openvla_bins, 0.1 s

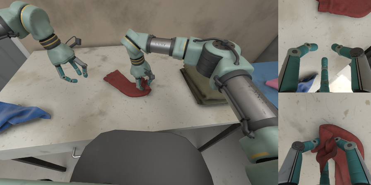R 26 -40 620, 21 62 76, -98 19 11, 19, tips 0 -18 147, 15 9 146, -15 9 146. L -271 -77 537, 25 63 73, 97 -12 -23, 39, tips 0 28 146, 24 -14 147, -24 -14 146. Base. Head 3 50. Camera 1261, 0 -64 -77

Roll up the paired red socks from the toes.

130 127 127 129 135 122 33 128 128 128 128 128 128 128 128 128 128 128 128 128 128 128 71 128 128 128 128 128 128 128 128 128 128 128 128 128 128
